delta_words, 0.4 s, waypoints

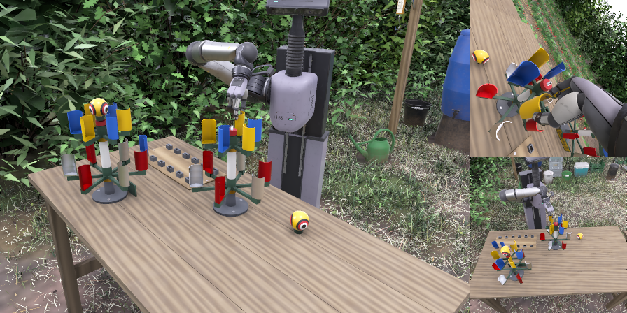R 20 383 1187, 2 100 0, -38 1 -92, 24, tips 13 14 105, 13 64 105, 6 38 53, -8 36 47. Base. Camera 686, 1 41 91, 100 -2 0

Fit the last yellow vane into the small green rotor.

R right 28 near 16 cw 25 close 14t500501500i500499500m500500500r500499501 B500500500
